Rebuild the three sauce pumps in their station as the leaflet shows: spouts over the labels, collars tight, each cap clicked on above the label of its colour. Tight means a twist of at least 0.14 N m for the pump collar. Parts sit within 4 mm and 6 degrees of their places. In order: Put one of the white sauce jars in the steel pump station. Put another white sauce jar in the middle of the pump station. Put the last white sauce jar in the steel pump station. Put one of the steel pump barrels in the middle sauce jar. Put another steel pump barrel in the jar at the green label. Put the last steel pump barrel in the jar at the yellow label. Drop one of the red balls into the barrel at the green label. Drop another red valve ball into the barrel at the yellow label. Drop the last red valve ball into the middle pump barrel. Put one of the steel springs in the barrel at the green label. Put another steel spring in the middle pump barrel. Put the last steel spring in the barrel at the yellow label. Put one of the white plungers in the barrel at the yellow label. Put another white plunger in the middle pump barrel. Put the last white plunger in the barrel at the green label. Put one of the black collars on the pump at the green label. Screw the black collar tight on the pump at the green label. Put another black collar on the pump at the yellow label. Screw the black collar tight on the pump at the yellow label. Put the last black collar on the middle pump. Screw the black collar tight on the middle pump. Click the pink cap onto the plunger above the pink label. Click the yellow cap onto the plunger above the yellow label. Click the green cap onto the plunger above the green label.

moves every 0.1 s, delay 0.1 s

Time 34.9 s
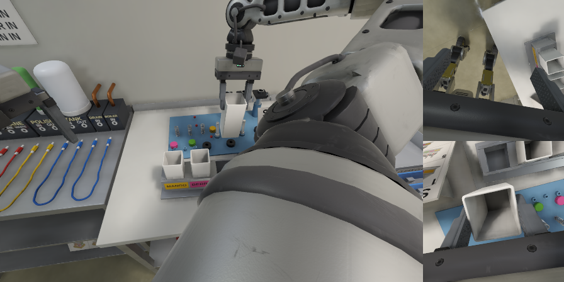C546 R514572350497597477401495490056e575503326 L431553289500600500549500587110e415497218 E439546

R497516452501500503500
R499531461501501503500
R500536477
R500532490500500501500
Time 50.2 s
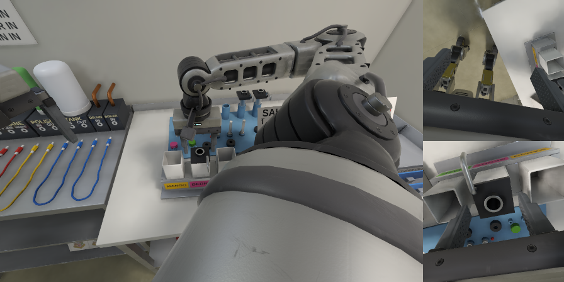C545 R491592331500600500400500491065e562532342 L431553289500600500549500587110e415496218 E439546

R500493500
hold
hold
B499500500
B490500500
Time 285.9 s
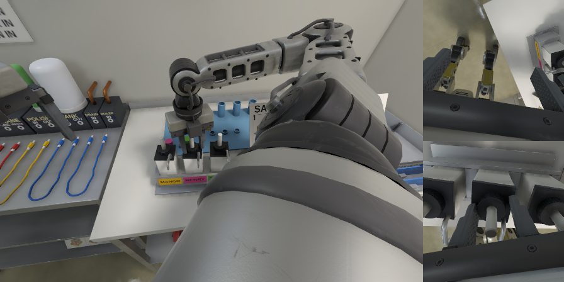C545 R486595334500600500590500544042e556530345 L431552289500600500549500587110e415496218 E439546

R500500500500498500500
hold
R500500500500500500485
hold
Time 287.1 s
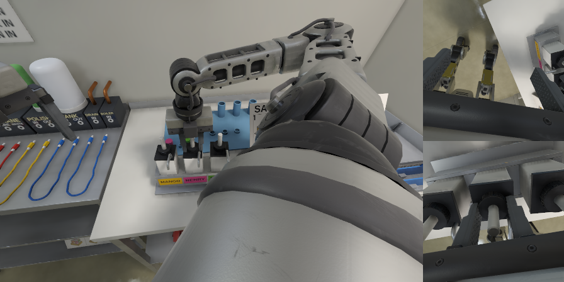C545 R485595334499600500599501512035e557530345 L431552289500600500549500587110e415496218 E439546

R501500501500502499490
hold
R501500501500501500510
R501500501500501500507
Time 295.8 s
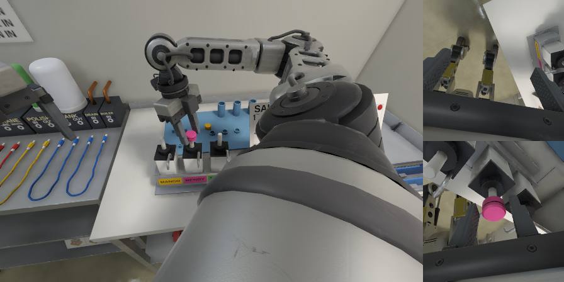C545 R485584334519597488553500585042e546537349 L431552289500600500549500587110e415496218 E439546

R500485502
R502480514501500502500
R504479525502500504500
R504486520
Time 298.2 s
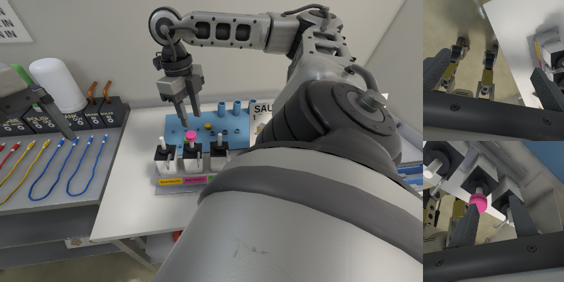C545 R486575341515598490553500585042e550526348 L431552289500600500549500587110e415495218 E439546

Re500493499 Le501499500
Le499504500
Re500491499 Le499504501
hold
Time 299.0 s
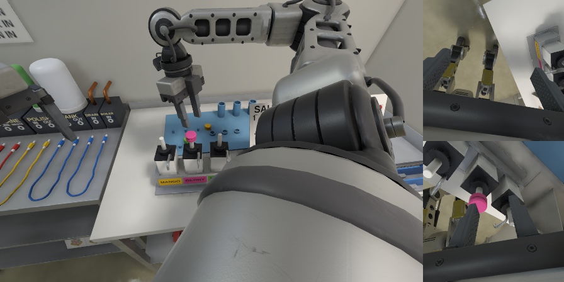C545 R486575341515598490553500585042e550521347 L431552289500600500549500587110e415496218 E439546

hold
R503508520501501501500
R507517540502501502500
R509524549502500503500
R509526548502500503500e506513499
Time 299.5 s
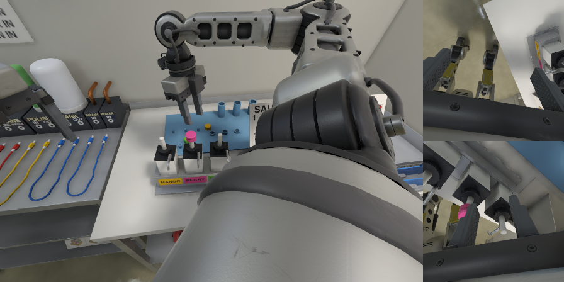C545 R487579350514599491554500584042e552524347 L431552289500600500549500587110e415496218 E439546

R508526547502500503500e501511500 Le500502500
R508527547502500503500
R508529547503500503500
R507530546503500503500
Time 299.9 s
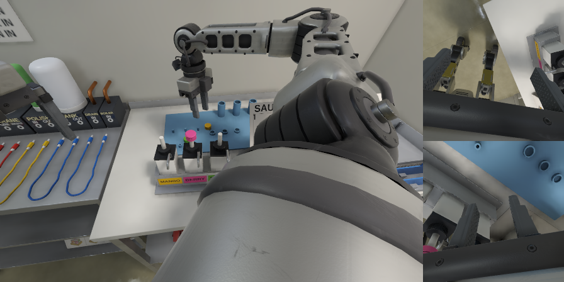C545 R491589370510599493554501584042e552527347 L431552289500600500549500587110e415496218 E439546

R507533543503500503500
R506536540503499503500
R505541536503499503500e481508506 Le500499500
R503543530503500504500
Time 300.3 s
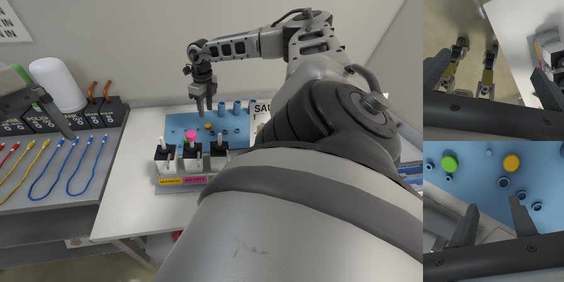C545 R494603388506600496554500584042e546527349 L431552289500600500549500587110e415496218 E439546

R503543520503500504500
R500536512503500504500
R500522505
hold
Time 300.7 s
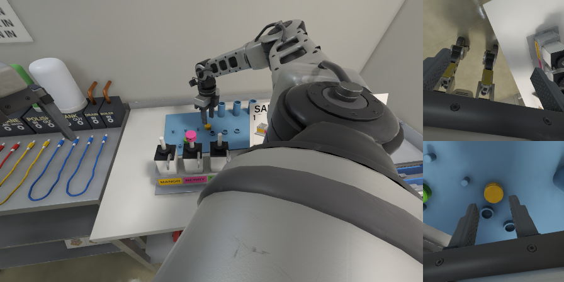C545 R495621397501600499554500584042e538532351 L431552289500600500549500587110e415496218 E439546

hold
hold
R499510499
R499518499
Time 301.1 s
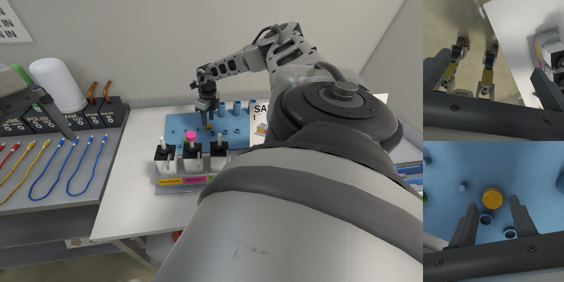C545 R495623397500600500554500584042e538533351 L431552289500600500549500587110e415496218 E439546

R500519499
R500514499
R500507500
R500502500
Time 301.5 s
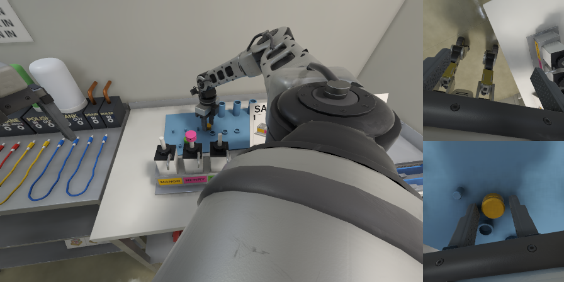C545 R495630397500600500554500584042e535535351 L431552289500600500549500587110e415496218 E439546

R500500500
hold
R500500500500500500460
R500500500500500500460
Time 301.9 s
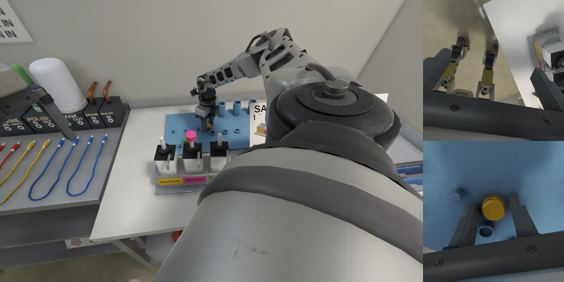C545 R495630397500600500554500584040e534535351 L431552289500600500549500587110e415496218 E439546

R500500500500500500471
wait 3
R500493500
R499484498
R495472489
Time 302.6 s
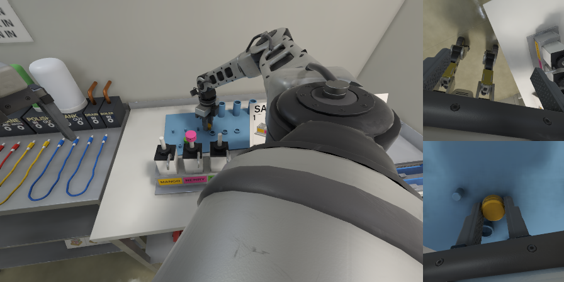C545 R495629397500600500554500584029e535535351 L431552289500600500549500587110e415496218 E439546

R490464478
R485463469
R483466463
R482469461
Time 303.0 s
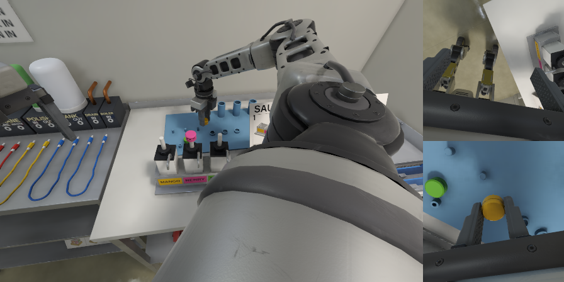C545 R491616389500600501554500584029e544530350 L431552289500600500549500587110e415496218 E439546

R482470460
R482470460
R481470459
R481470460
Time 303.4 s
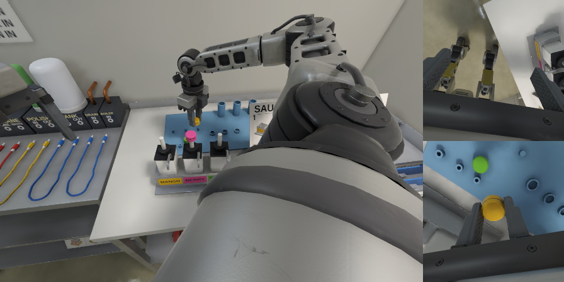C545 R483602372500600501554500584029e549529348 L431552289500600500549500587110e415496218 E439546

R482470460
R482470460e490490503 Le500500500
R481470459
R481469459
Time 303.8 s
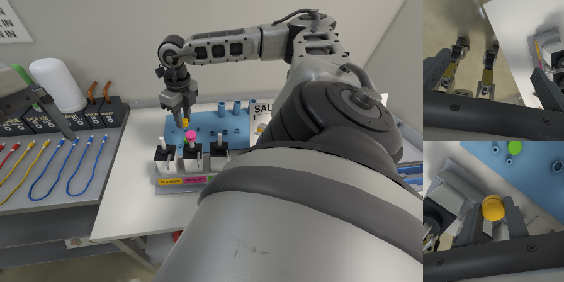C545 R477591357500600501554500584029e547527349 L431552289500600500549500587110e415496218 E439546

R482471460
R482476461
R483482464
R490490478
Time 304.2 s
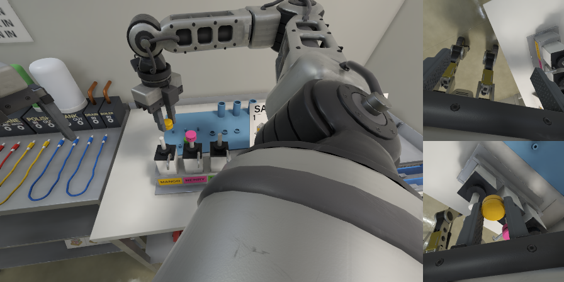C545 R468577338500600501554500584029e539521350 L431552289500600500549500587110e415496218 E439546

R497496493
R500500500
hold
hold
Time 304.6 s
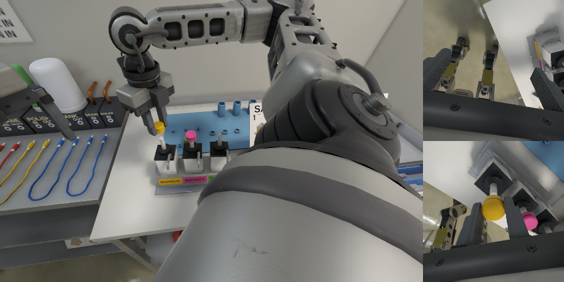C545 R465574332500600500554500584029e535519351 L431552289500600500549500587110e415496218 E439546

R500500500
R500506500
R500516501
R499520501
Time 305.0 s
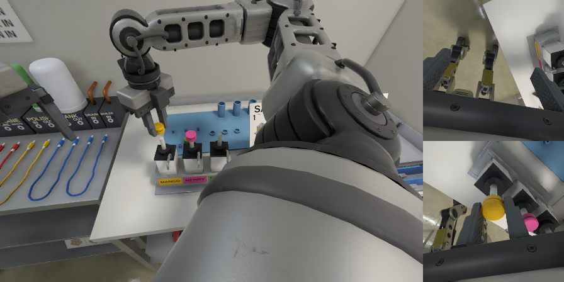C545 R465576332500600500554500584029e535520351 L431552289500600500549500587110e415496218 E439546

R500517500
R500512500
R500510500500501500500
R500510500
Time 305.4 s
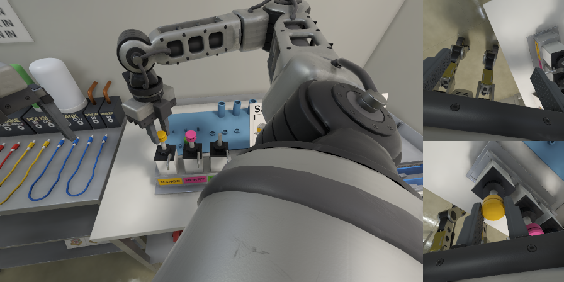C545 R465583332500600500554500584029e535522351 L431552289500600500549500587110e415496218 E439546

R500509500
R501510500
hold
R501507500
R501502500
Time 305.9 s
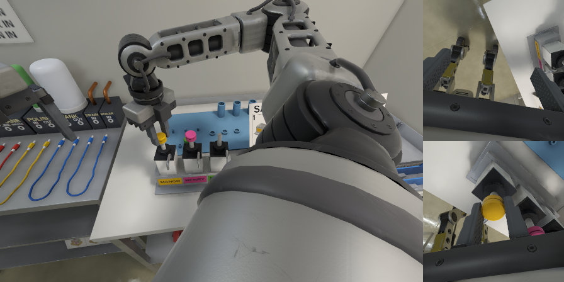C545 R465584333499600500554500584029e534522352 L431552289500600500549500587110e415496219 E439546

R501500501
hold
R500500500
hold
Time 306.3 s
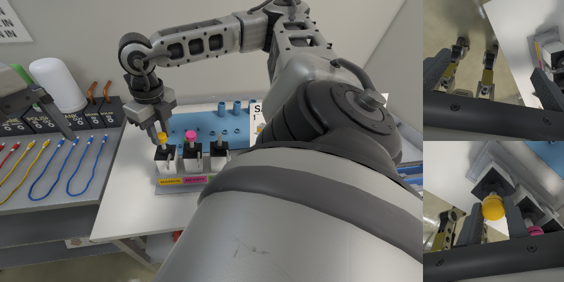C545 R465584332500600500554500584029e535522351 L431552289500600500549500587110e415496218 E439546

hold
R500500500500500500513
hold
hold
hold
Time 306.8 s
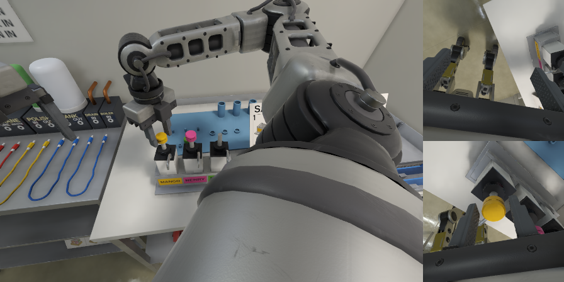C545 R465584332500600500554500584042e534522351 L431552289500600500549500587110e415496218 E439546

hold
hold
R500493500
R500486503e502493499
R503484519
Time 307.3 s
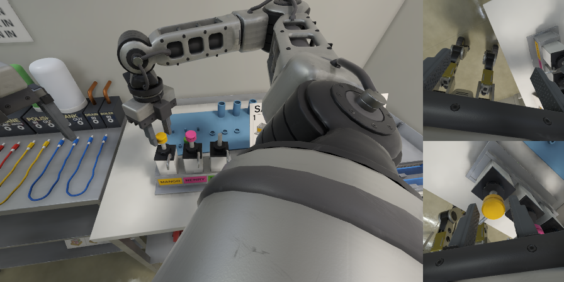C545 R465582332500600500554500584042e535522351 L431552289500600500549500587110e415496218 E439546

R507486537
R511495549
R511505553500499500500
R511514553
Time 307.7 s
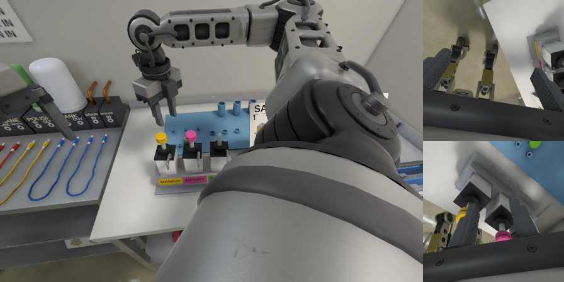C545 R468578349500600500554500584042e540522350 L431552289500600500549500587110e415496218 E439546

R510521550
R509532543
R507542535
R505549526e491505502
